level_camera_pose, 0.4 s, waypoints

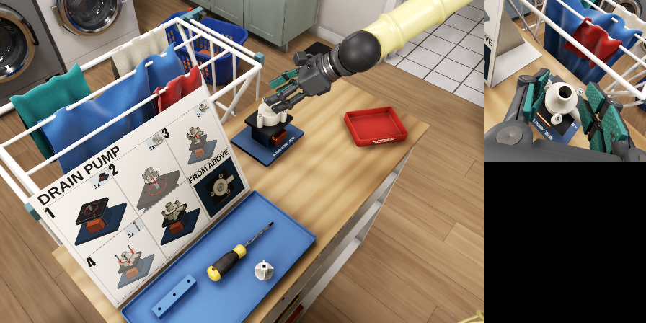R 91 644 738, -72 68 17, 22 0 97, 56. Camera 817, 0 78 63, 100 0 0
R523661435428568517522500597056

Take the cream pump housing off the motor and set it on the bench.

R517666436428568517522499597056
